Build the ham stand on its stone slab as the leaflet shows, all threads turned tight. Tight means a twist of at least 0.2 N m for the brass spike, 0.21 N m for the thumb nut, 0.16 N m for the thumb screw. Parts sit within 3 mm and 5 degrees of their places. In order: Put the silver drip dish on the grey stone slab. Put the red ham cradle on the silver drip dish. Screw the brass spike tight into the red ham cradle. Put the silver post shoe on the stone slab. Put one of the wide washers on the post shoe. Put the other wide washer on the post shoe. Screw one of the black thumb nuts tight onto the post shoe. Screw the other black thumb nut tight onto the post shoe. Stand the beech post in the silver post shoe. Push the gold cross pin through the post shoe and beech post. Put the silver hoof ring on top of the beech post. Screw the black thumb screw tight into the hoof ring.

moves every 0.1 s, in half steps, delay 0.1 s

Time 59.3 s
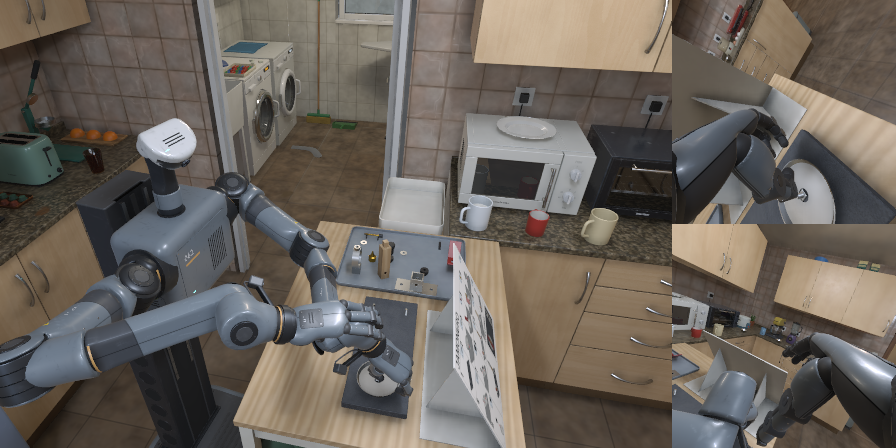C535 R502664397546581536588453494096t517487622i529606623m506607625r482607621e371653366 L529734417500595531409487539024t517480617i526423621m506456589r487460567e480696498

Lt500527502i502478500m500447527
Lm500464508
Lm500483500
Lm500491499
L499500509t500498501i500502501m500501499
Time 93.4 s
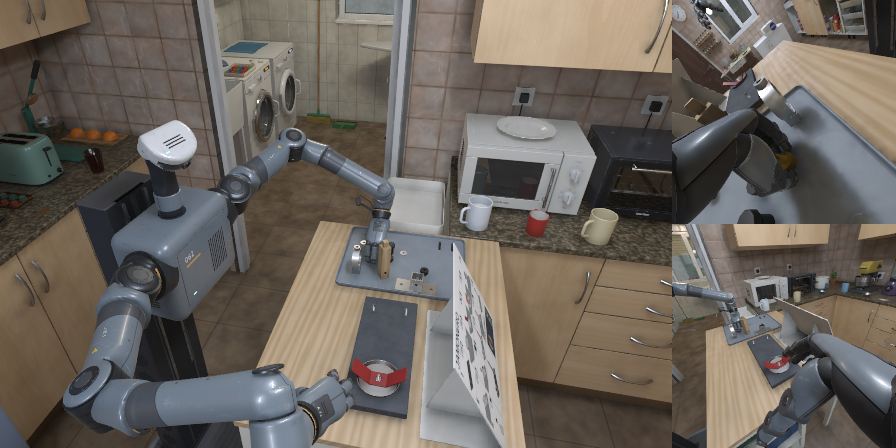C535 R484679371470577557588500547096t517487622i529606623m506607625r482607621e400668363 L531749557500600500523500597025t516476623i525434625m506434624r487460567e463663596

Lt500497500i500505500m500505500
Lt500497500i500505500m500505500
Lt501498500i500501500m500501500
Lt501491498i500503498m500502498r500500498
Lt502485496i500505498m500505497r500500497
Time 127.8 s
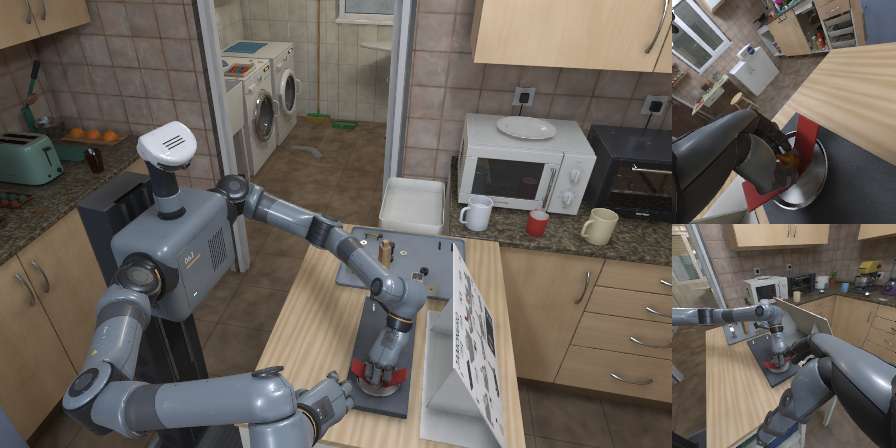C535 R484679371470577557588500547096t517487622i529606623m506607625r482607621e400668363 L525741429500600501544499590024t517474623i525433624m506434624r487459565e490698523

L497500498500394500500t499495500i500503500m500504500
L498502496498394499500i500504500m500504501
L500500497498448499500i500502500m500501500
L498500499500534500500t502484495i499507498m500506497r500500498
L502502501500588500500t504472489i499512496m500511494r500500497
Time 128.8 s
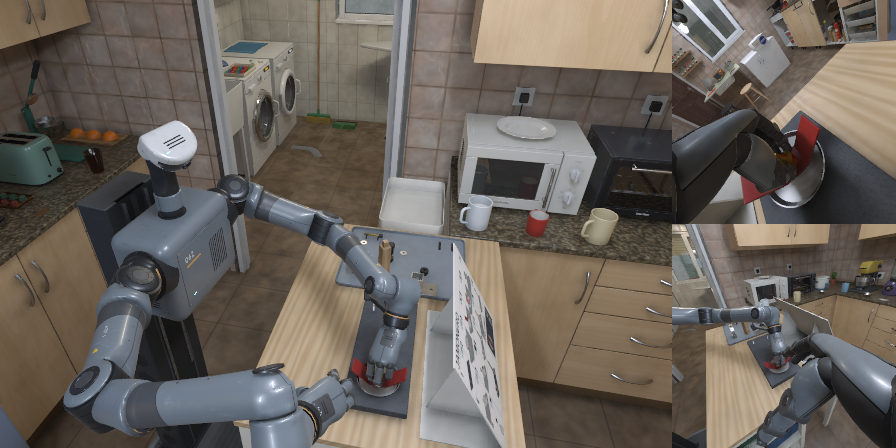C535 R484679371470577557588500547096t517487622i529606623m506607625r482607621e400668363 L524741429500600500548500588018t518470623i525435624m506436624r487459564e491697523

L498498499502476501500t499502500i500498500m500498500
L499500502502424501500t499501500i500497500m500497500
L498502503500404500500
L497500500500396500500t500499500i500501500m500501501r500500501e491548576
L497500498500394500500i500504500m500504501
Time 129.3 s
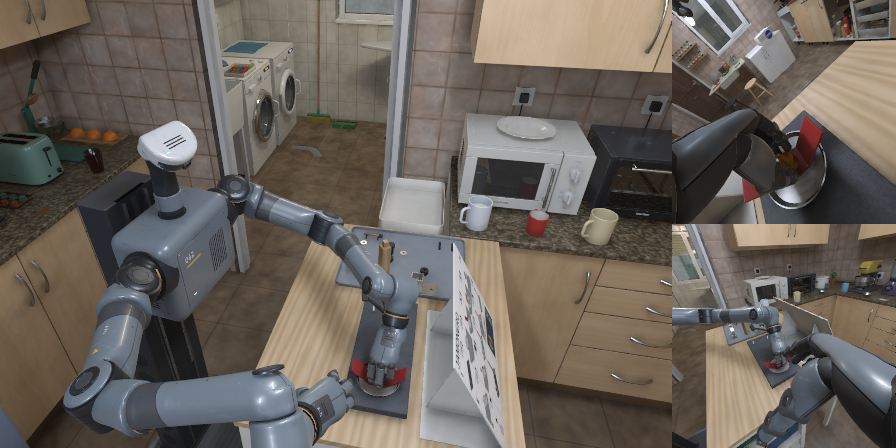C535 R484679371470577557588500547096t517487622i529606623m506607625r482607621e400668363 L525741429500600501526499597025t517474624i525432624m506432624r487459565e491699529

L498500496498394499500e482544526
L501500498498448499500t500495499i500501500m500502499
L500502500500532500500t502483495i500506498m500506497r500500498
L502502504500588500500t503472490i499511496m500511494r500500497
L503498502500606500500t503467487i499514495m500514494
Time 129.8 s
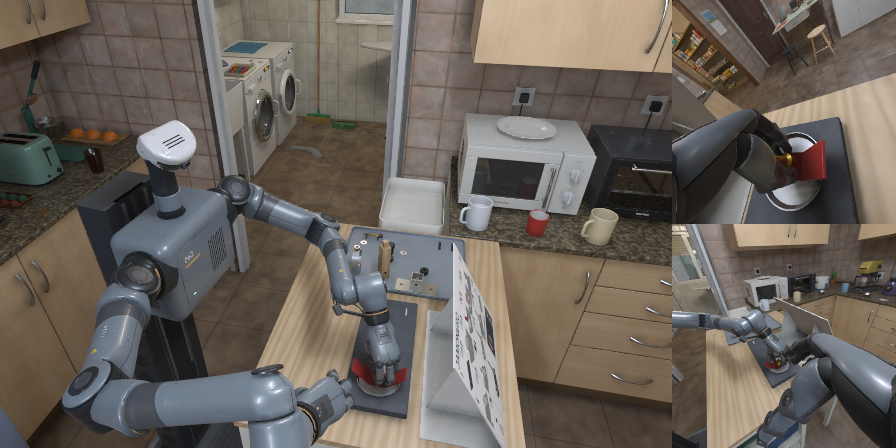C535 R484679371470577557588500547096t517487622i529606623m506607625r482607621e400668363 L524741429500600501475499597019t517472623i525437624m506436624r487459566e489706535

L503498500500602500500t501479493i499509497m500510496
L502498497500584500500t500496499i500502499m500502499r500500501
L501496498499560502500t500502500i500499500m500499500r500500502
L501496498499532502500t499503500i500498500m500498500
Lt499503500i500498500m500497500
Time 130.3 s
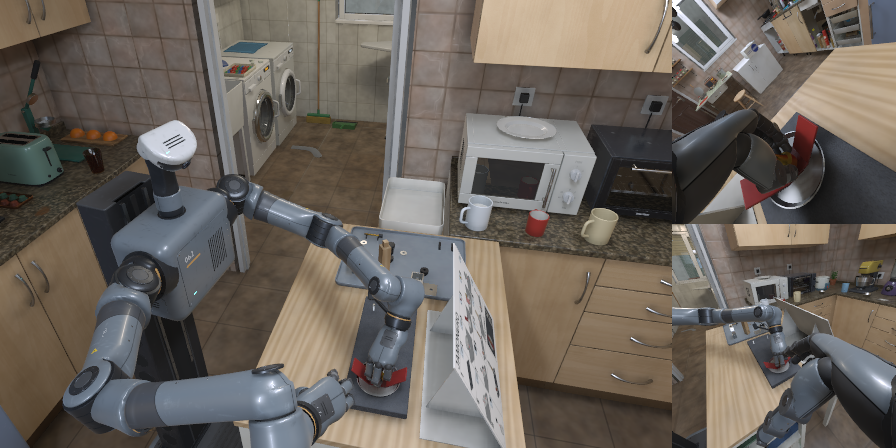C535 R484679371470577557588500547096t517487622i529606623m506607625r482607621e400668363 L524741429500600500552500586019t519471623i525436624m506436624r487459564e490697521

hold
L497500500i500499500
L497500500500488500500
L500502500501452498500
L499502502501420498500
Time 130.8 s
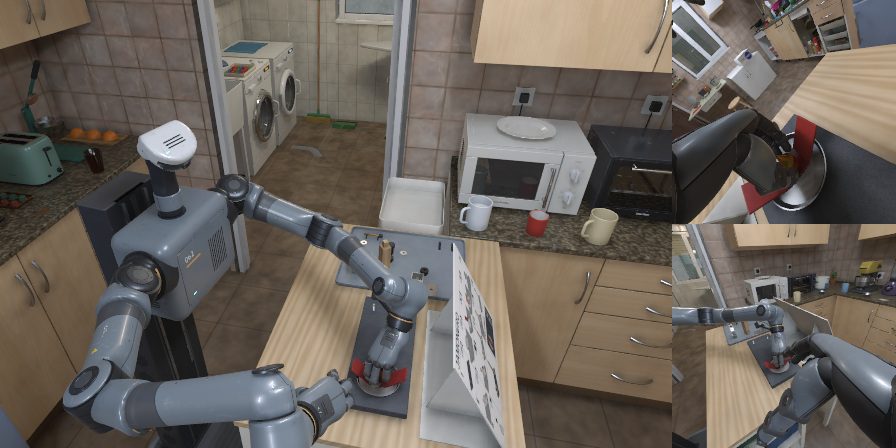C535 R484679371470577557588500547096t517487622i529606623m506607625r482607621e400668363 L524741429500600500553500585025t518475623i525434624m506433624r487459565e490697520

L498502503500406500500
L497500500497404500500t499496501i500501501m500503501r500501501
L498500496497404500500i500502501m500504501
L500498497499428502500t499495500i500504500m500504500r500500501
L500500500500502500500t501491497i500503499m500503498
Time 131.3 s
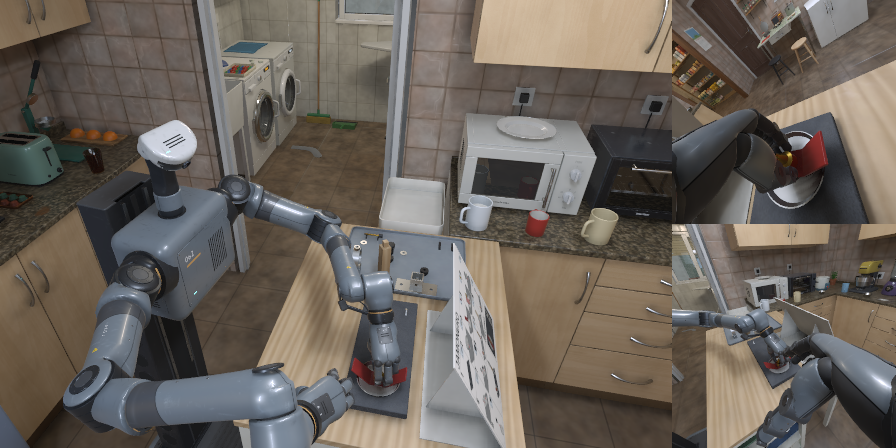C535 R484679372470577557588500547096t517487622i529606623m506607625r482607621e400668363 L524741429500600501473499596022t517472624i525434625m506435625r487460566e489705536

L500502500500572500500t503480493i499507497m500508496r500500497
L502500501500602500500t503477492i499509497m500509496
L502498501500606500500t501481494i499508498m500507497r500500498
L501496498500602500500t500493498i500503499m500503499r500500501
L500496497499596502500t499502500i500501500m500499500r500500502
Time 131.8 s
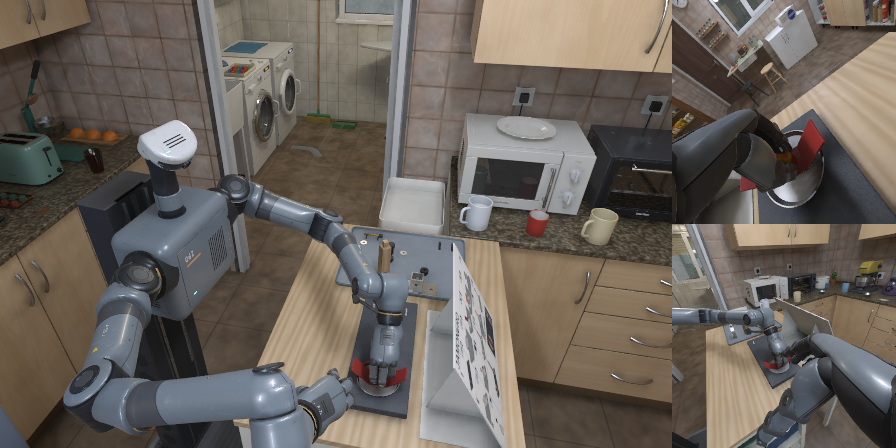C535 R484679372470577556588500547096t517487622i529606623m506607625r482607621e400668363 L524742430501600501525499597017t518469623i525435624m506436624r487460564e491699529

L498496499499570502500t499502500i500499500r500500502
L498498499500502500500t499502500i500498500m500498500
L498498499502438501500t499502500i500497500m500497500
L498500503500406500500t499501500
L496500502500398500500t500501500e495548584
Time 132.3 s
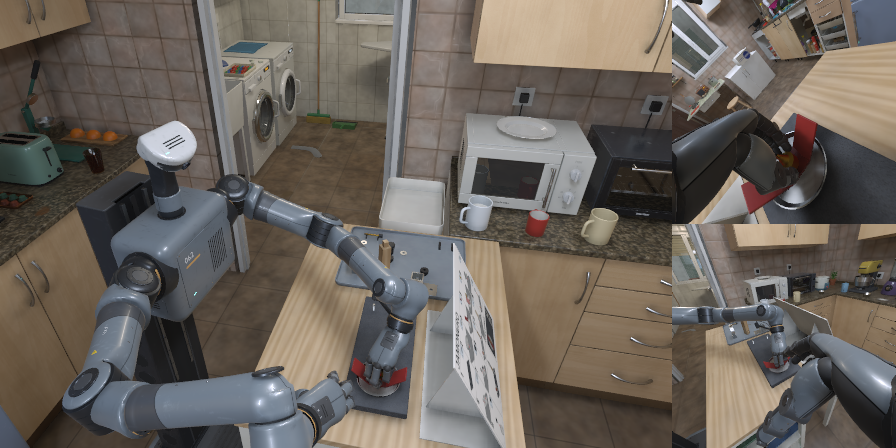C535 R484679371470577557588500547096t517487622i529606623m506607625r482607621e400668363 L524741429500600501548499588024t517474624i525433624m506434624r487460566e491696522

L496500499500396500500t500499500i500504500m500504500r500500501e484552557
L499500494498394499500m500504501
L501498496498426499500i500504500
L500500500500508500500t500494499m500502499
L500502503500576500500t501481495i499507498m500507497r500500498
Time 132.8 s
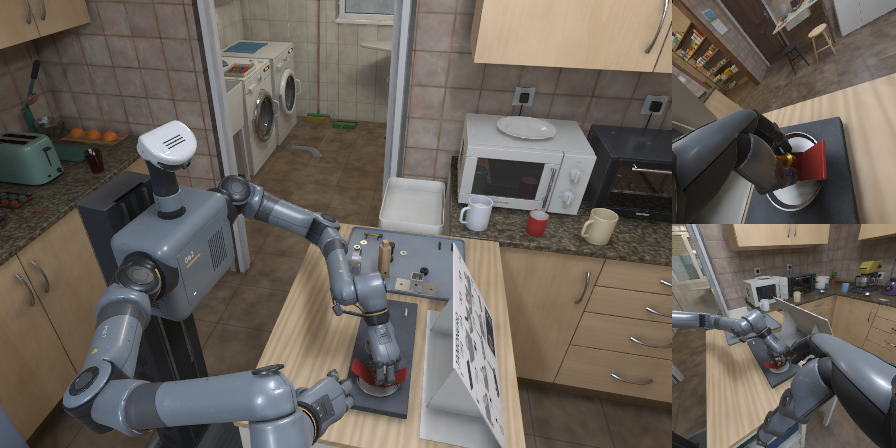C535 R484679371470577557588500547096t517487622i529606623m506607625r482607621e400668363 L524741429500600501463499593022t517474624i525436624m506435625r487460567e488707536

L502500504500602500500t503472490i499512496m500512494r500500497
L502500501499606502500r500500498
L503498500499602502500t500492498i500504499m500505499r500500501
L503496500500596500500t499503500i500499500m500499500r500500502
L501496498500564500500t499504500i500498500m500498500r500500502
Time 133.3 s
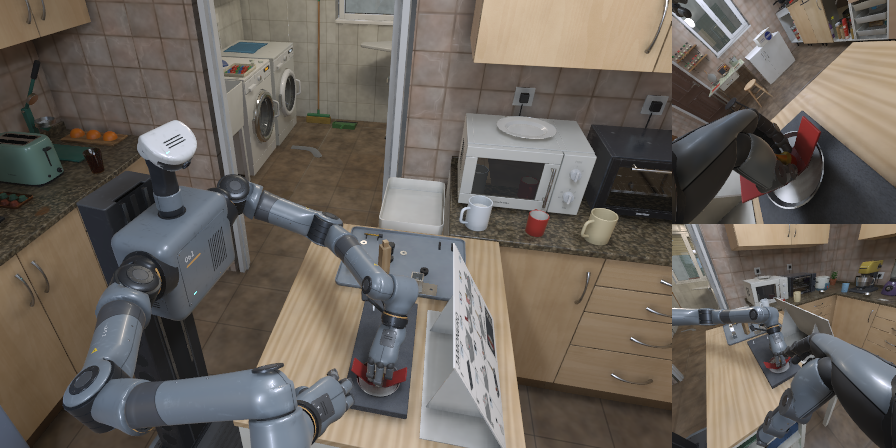C535 R484679371470577557588500547096t517487622i529606623m506607625r482607621e400668363 L524742429500600500544500590017t519469623i525437624m506436624r487460565e490698524

L498498499500494500500t499504500i500498500m500498500
L498500499500434500500t499502500i500498500m500497500
L498500503500406500500t499501500i500498500
L498500503499400502500
L498500499499400502500t499495500i500504500m500504500
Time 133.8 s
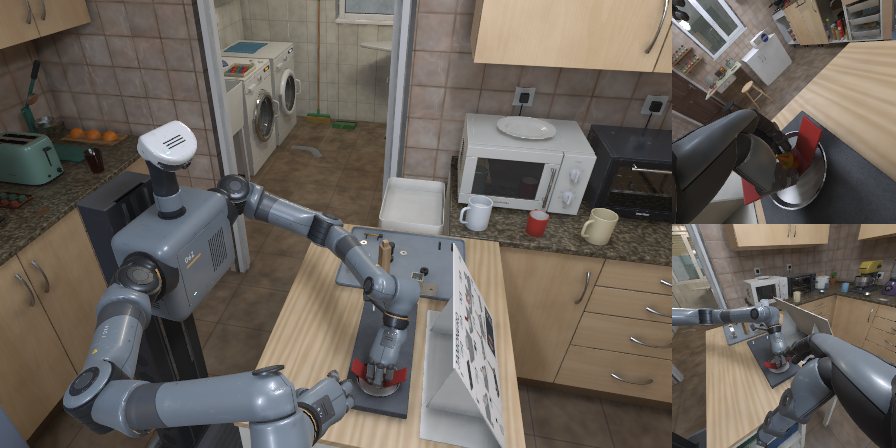C535 R484679371470577557588500547096t517487622i529606623m506607625r482607621e400668363 L524741429501600501530499595026t518475623i525433624m506432624r487460567e490700527

L498500496500400500500i500499500
L498500496498424499500i500499500m500504500
L498500499498498499500t501498500i500501500m500500499
L499502502500566500500t502485496i499509498m500506498r500500498
L502500501502596501500t503473490i499515496m500512495r500500497
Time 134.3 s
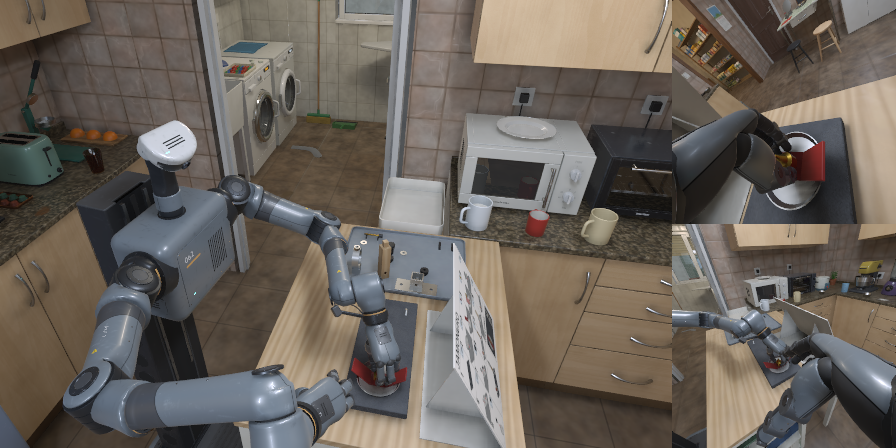C535 R484679371470577557588500547096t517487622i529606623m506607625r482607621e400668363 L524741429501600501469500595022t516472624i525433625m506435624r487460567e489705536

L503498500499602502500t503470488i499515495m500515494
L501498498499600502500t501486496i499507498m500506498r500501500
L500496500500594500500t500501500i500499500m500499500r500500502
L500496500500580500500t500502500i500497500m500498500
L498496499502516501500t499503500i500497500m500497500
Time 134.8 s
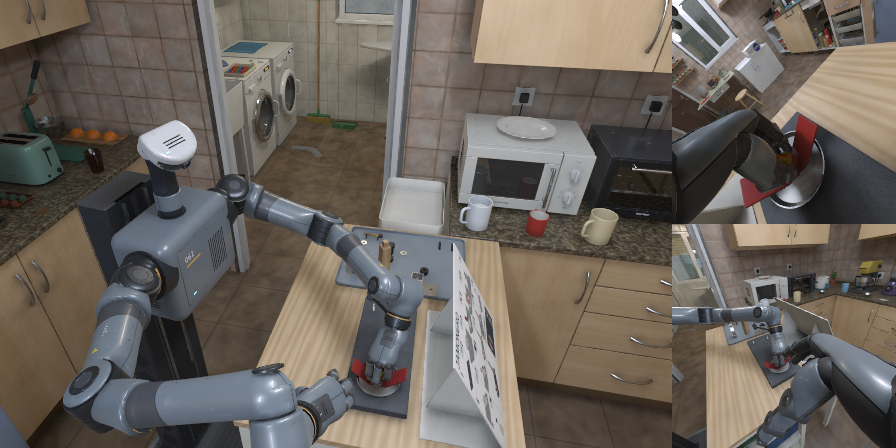C535 R484679371470577557588500547096t517487622i529606623m506607625r482607621e400668363 L524742429500600500554500584018t518470623i525436624m506436624r487460565e490696521

L497498498502446501500t499502500i500497500m500497500
L498500503500410500500t499500500
L498500503500400500500
L497500500500394500500i500503500m500504500r500500501e490546564
L498500496500394500500
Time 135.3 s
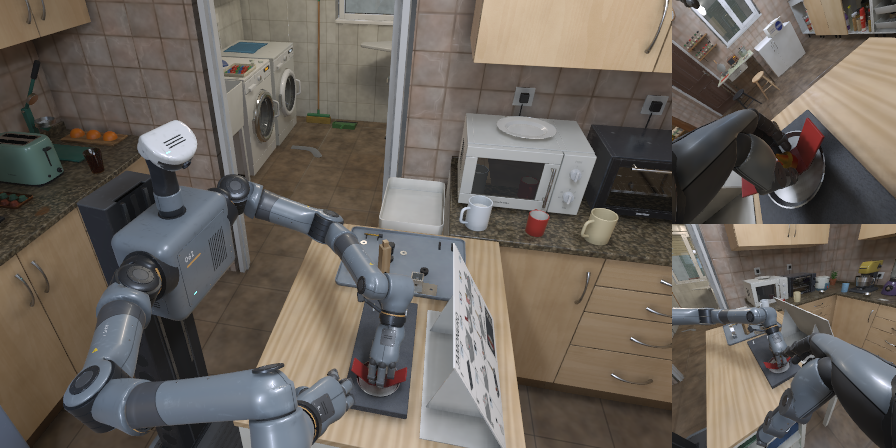C535 R484679372470577557588500547096t517487622i529606623m506607625r482607621e400668363 L524741429500600501517499599026t517474624i525432624m506432624r487460566e491700531

L499500494498414499500i500504500
L501500498498490499500t500498500i500499500m500499500
L500502503500564500500t501488497i500503499m500503498r500500499
L502498504500600500500t502475492i499509497m500510496r500500497
L502498501500608500500t503467486i499515495m500515494
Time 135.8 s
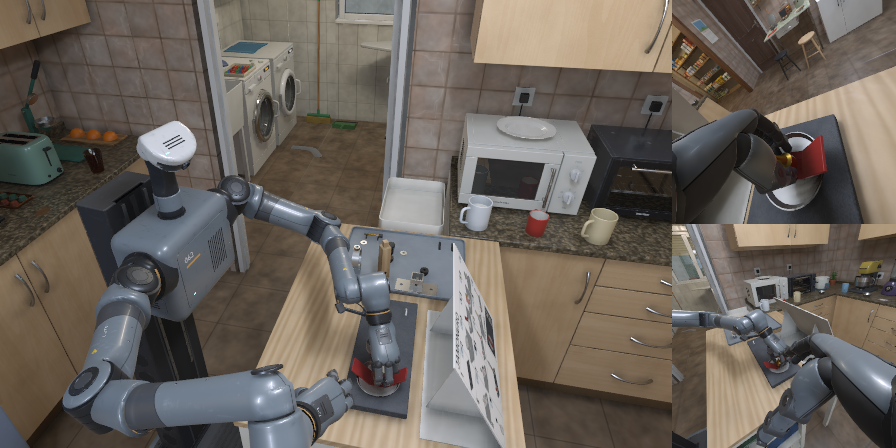C535 R484679371470577557588500547096t517487622i529606623m506607625r482607621e400668363 L524742429500600501484499599020t518472623i525435624m506435624r487460567e490704535

L501496498499594502500t502471488m500515494r500500497
L500496497499572502500t502471488i499515495m500516494r500500497
L500496497500544500500r500500497
L498496499500518500500t502472488i499513496m500514494r500500497
L498496499t502474490i499511497m500512495r500500497
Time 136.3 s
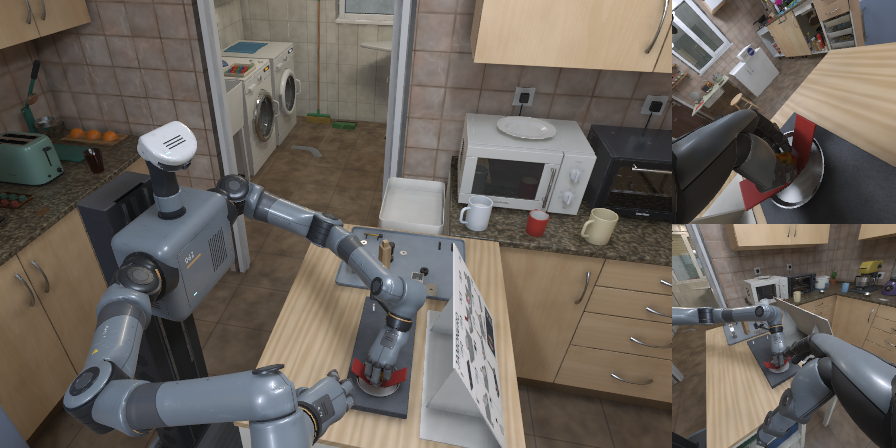C535 R484679371470577557588500547096t517487622i529606623m506607625r482607621e400668363 L524742429500600501554500584016t518469623i525437624m506436624r487460562e490696521

L498496499500502500500t501478492i499510497m500511496
Lt501480493i499509497m500509496r500499498
L500496497500502500500t500484495i499507498m500508497
L500494497500518500500t500492498i500503499m500504499
L500494497500540500500t500499500i500499500m500499500r500501501
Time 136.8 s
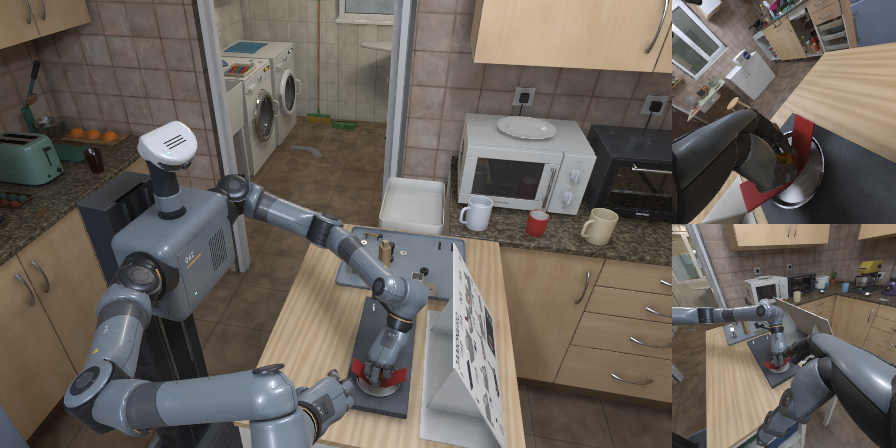C535 R484679371470577557588500547096t517487622i529606623m506607625r482607621e400668363 L524742429500600500556500583017t518469623i525437624m506436624r487459558e490696520

L500494497500510500500t500501500
L498494496500452500500i500499500m500498500
L497498500500412500500t499500499i500498500m500497500
L496500502500400500500t500500499i500496500m500496500
L497500500500396500500t499498499i500502500m500503500r500500508e488552567
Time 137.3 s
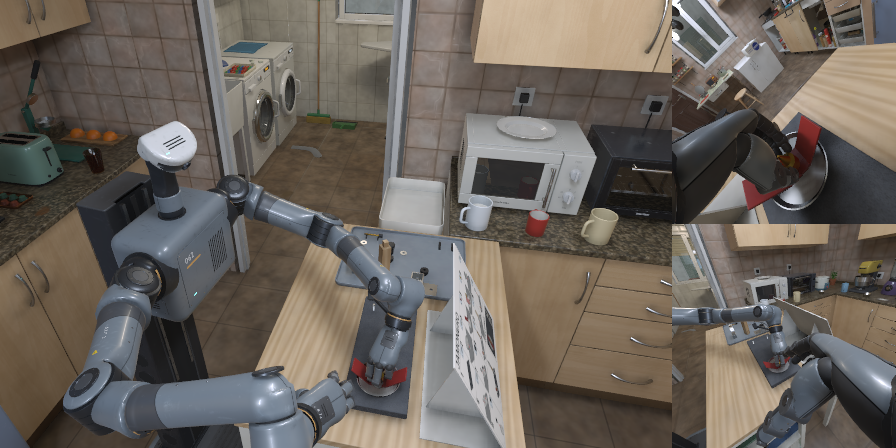C535 R484679371470577557588500547096t517487622i529606623m506607625r482607621e400668363 L524741429500600501539499592023t518474624i525435624m506434624r487460559e491698525

L498500496498394499500t500492498m500504499r500500507
L499500494498402499500t501479495i499510498m500510497r500499503
L501500498498472499500t504468488i499514495m500513494r500500497
L500502500500554500500t505467487i499514495m500513494r500500497
L502504501500598500500t505468487i499514495m500514494r500500497
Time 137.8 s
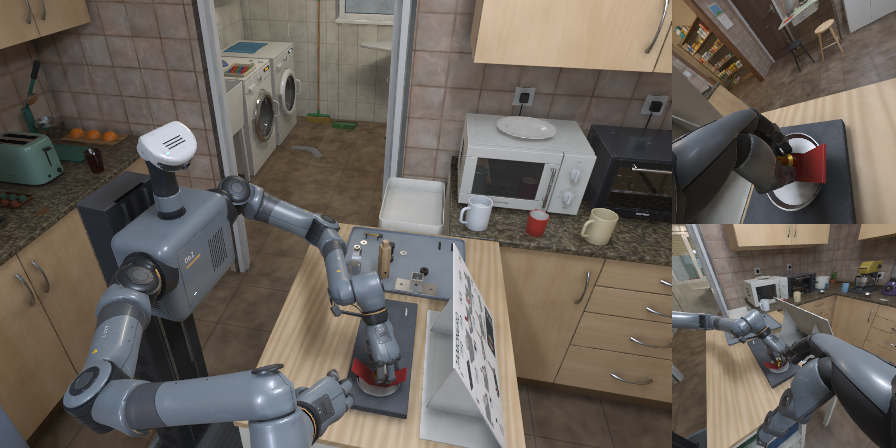C535 R484679371470577557588500547096t517487622i529606623m506607625r482607621e400668363 L524740429500600501465500594016t516470623i525438624m506436624r487460564e488707535

L503510500502608501500t502479492i499509497r500500497
L503508500502604501500t501489496i500505498m500507497r500500499
L503508500500598500500t499500500i500500499m500499500r500500502
L501508498499586502500t499501500i500499500r500500502
L500508497500524503500t499501500i500498500m500497500
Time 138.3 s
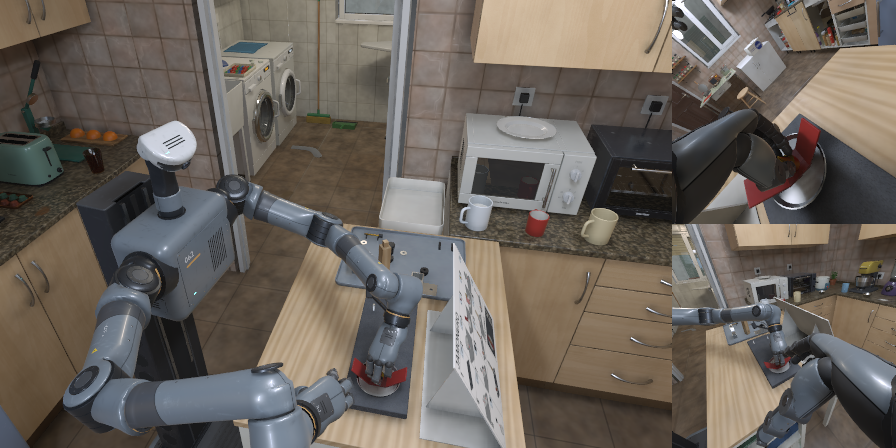C535 R484679372470577556588500547096t517487622i529606623m506607625r482607621e400668363 L524740429501600500553500585010t519465622i525440623m506437623r487460561e490697521

L500508497502454501500t499502499i500497500m500497500
L500508500500414500500t499501499i500497500m500496500
L499508502500400500500t499501500m500498500
L497508500500394500500t499505502i500498502m500502501r500500505
L497506498499394502500i500495502
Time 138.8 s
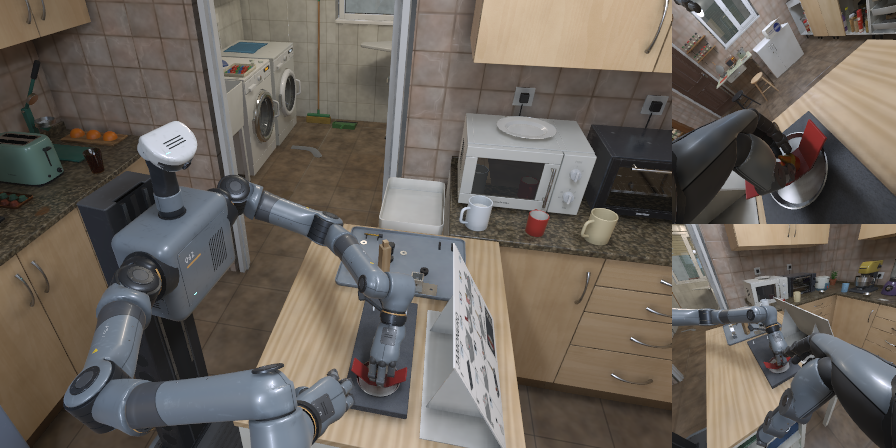C535 R484679372470577557588500547096t517487622i529606623m506607625r482607621e400668363 L524740429500600501518499598017t517468621i525437623m506433623r487460562e491701530

L498506496497408500500m500503501
L500504497498482499500t501495500i500501500m500501500
L502504501500560500500t501492498i500504499m500501499r500500498
L503502502500598500500t501490498i500505499m500503499r500500497
L503500502500606500500i500504499m500504499
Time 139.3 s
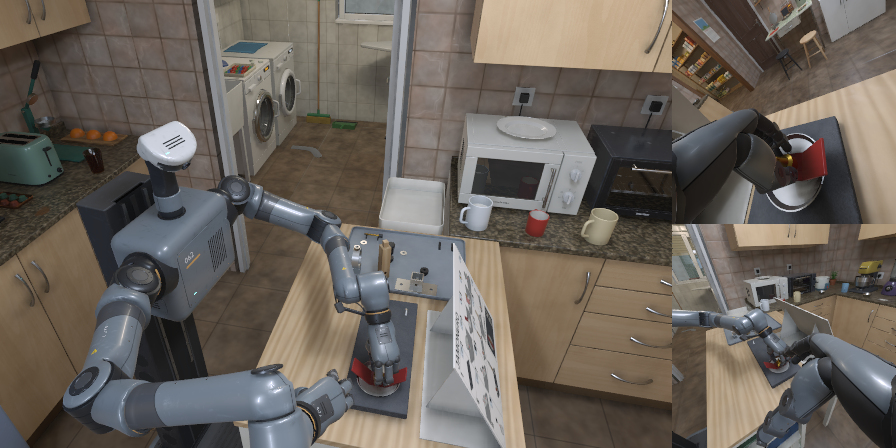C535 R484679371470577557588500547096t517487622i529606623m506607625r482607621e400668363 L524741429500600501483499598021t517472623i525435624m506435624r487460567e490703535

L503500500500604500500t499497499i500501500m500502499r500500501
L501500498500598500500t499502500i500499500m500500499r500500502
L501500498499580502500t499502500i500498500m500499500
L500500500499516502500t499502500i500497500m500498500
L498500499502448501500t500502500i500497500m500497500
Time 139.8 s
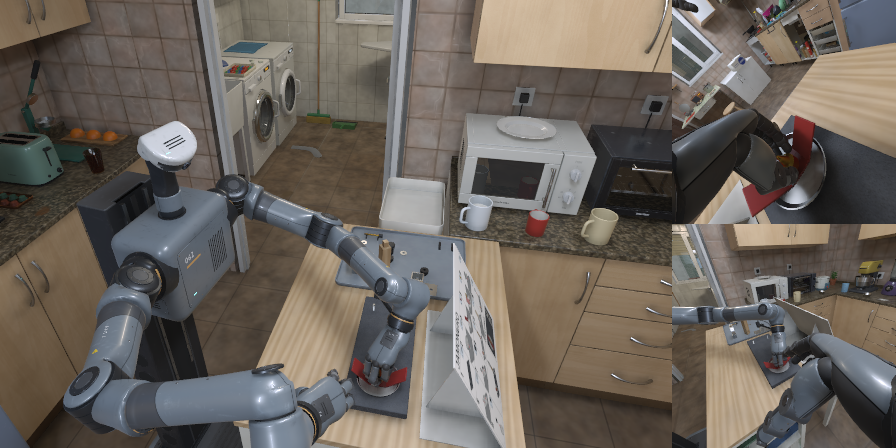C535 R484679371470577557588500547096t517487622i529606623m506607625r482607621e400668363 L524741429500600500565500576022t518473623i525435624m506435624r487460566e490694515

L498500503502412501500m500498500
L498500503500400500500e497544585
L497502500500396500500t499499500i500503500m500504500e485552563
L498500496498392499500t499500500
L499500494498412499500m500504500
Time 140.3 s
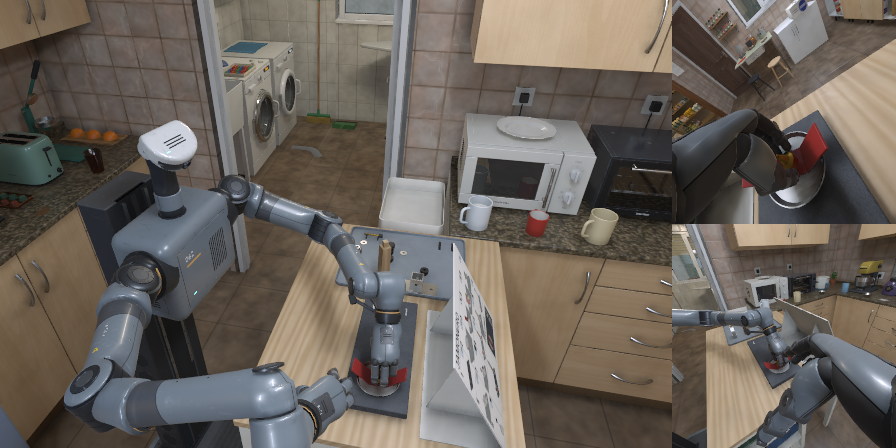C535 R484679372470577557588500547096t517487622i529606623m506607625r482607621e400668363 L524741429500600501497499600026t518475623i525433624m506433624r487460566e490703533

L501500498500490500500i500503500m500498500
L500502503500566500500t500494499i500501500m500502499
L502500504500600500500t501482495i500506498m500508497r500500498
L502500501500606500500t503471490i499511496m500514495r500500497
L501498498500594500500t503469488i499515495m500515494
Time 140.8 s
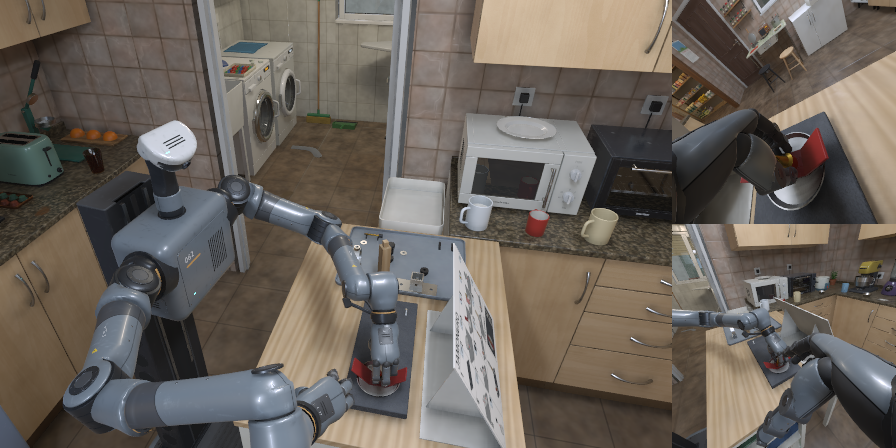C535 R484679372470577557588500547096t517487622i529606623m506607625r482607621e400668363 L524741429500600501504499600019t517471623i525436624m506436624r487460566e490703533

L501496498499572502500i499515495m500515493r500500497
L500496497499544502500i499515495m500515493r500500497
L498498499
L498500499500506500500t502473489i499513495m500513494r500500497
Lt501482493i500507497m500511495
